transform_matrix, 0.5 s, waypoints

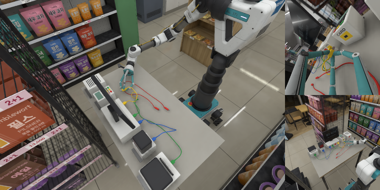R 629 -263 55, 69 71 -14, -4 -15 -99, 6, tips 0 -15 197, 5 3 196, -5 4 196. Base. Camera 831 341 801, -30 -52 -80, -82 56 -6
matrix: 0.725 -0.041 0.688 0.629 -0.685 -0.153 0.712 -0.263 0.076 -0.987 -0.139 0.055; gripper: 0.006; thumb: 0.000 -0.015 0.197; index: 0.005 0.003 0.196; middle: -0.005 0.004 0.196
base: 0.000 0.000 0.000

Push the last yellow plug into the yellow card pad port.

matrix: 0.697 -0.087 0.711 0.658 -0.715 -0.023 0.698 -0.309 -0.044 -0.996 -0.079 0.039; gripper: 0.018; thumb: 0.000 0.012 0.186; index: -0.007 -0.020 0.186; middle: 0.001 -0.014 0.190
base: 0.000 0.001 0.000
